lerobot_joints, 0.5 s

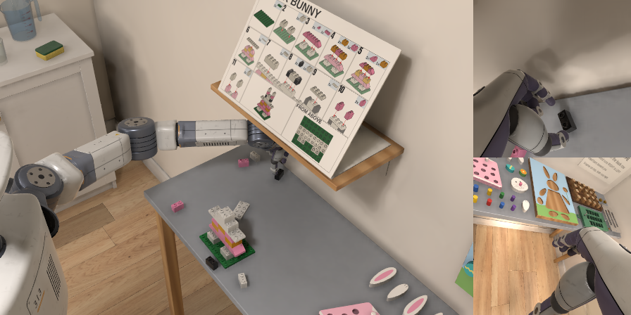R joints 68 62 -42 135 -112 102 -120, 444 -238 1027, 0 0 -100, 100 0 0, 96, tips 15 -12 123, 21 106 124, 4 106 125, -13 107 122, -28 104 102. L joints 63 56 -57 63 40 -73 63, 648 579 847, 0 0 -100, -56 -83 0, 26, tips 15 -18 124, 15 -75 126, 7 -44 74, -10 -40 66, -21 -39 59. Torso joints 622. Base. Camera 449 -612 1944, 4 75 -66, 100 -6 0
{"right_j1.pos": 68.4, "right_j2.pos": 61.6, "right_j3.pos": -42.4, "right_j4.pos": 135.3, "right_j5.pos": -112.4, "right_j6.pos": 101.7, "right_j7.pos": -119.7, "right_grip.pos": 100, "right_thumb_x.pos": 14.9, "right_thumb_y.pos": -12.0, "right_thumb_z.pos": 123.1, "right_index_x.pos": 21.1, "right_index_y.pos": 105.6, "right_index_z.pos": 124.2, "right_middle_x.pos": 3.9, "right_middle_y.pos": 106.3, "right_middle_z.pos": 125.3, "right_ring_x.pos": -12.5, "right_ring_y.pos": 106.7, "right_ring_z.pos": 121.6, "right_little_x.pos": -28.1, "right_little_y.pos": 104.3, "right_little_z.pos": 102.2, "left_j1.pos": 62.7, "left_j2.pos": 56.0, "left_j3.pos": -57.2, "left_j4.pos": 63.4, "left_j5.pos": 39.8, "left_j6.pos": -73.3, "left_j7.pos": 63.4, "left_grip.pos": 27, "left_thumb_x.pos": 15.2, "left_thumb_y.pos": -18.3, "left_thumb_z.pos": 124.4, "left_index_x.pos": 15.5, "left_index_y.pos": -75.2, "left_index_z.pos": 125.8, "left_middle_x.pos": 6.6, "left_middle_y.pos": -43.7, "left_middle_z.pos": 73.7, "left_ring_x.pos": -9.8, "left_ring_y.pos": -40.3, "left_ring_z.pos": 65.8, "left_little_x.pos": -21.1, "left_little_y.pos": -39.0, "left_little_z.pos": 59.3, "t1.pos": 622.2, "forward.pos": 0.0, "left.pos": 0.0, "turn_left.pos": 0.0}

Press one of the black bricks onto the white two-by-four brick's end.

{"right_j1.pos": 68.3, "right_j2.pos": 61.6, "right_j3.pos": -42.4, "right_j4.pos": 135.3, "right_j5.pos": -112.4, "right_j6.pos": 101.6, "right_j7.pos": -119.7, "right_grip.pos": 100, "right_thumb_x.pos": 14.9, "right_thumb_y.pos": -12.0, "right_thumb_z.pos": 123.1, "right_index_x.pos": 21.1, "right_index_y.pos": 105.6, "right_index_z.pos": 124.3, "right_middle_x.pos": 3.9, "right_middle_y.pos": 106.3, "right_middle_z.pos": 125.3, "right_ring_x.pos": -12.6, "right_ring_y.pos": 106.7, "right_ring_z.pos": 121.6, "right_little_x.pos": -28.2, "right_little_y.pos": 104.3, "right_little_z.pos": 102.2, "left_j1.pos": 61.5, "left_j2.pos": 54.8, "left_j3.pos": -57.9, "left_j4.pos": 61.1, "left_j5.pos": 40.0, "left_j6.pos": -70.9, "left_j7.pos": 63.2, "left_grip.pos": 27, "left_thumb_x.pos": 15.1, "left_thumb_y.pos": -17.7, "left_thumb_z.pos": 124.4, "left_index_x.pos": 15.4, "left_index_y.pos": -75.5, "left_index_z.pos": 125.8, "left_middle_x.pos": 6.6, "left_middle_y.pos": -43.7, "left_middle_z.pos": 73.7, "left_ring_x.pos": -9.9, "left_ring_y.pos": -40.3, "left_ring_z.pos": 65.8, "left_little_x.pos": -21.6, "left_little_y.pos": -39.1, "left_little_z.pos": 58.9, "t1.pos": 622.9, "forward.pos": -0.1, "left.pos": 0.0, "turn_left.pos": 0.0}
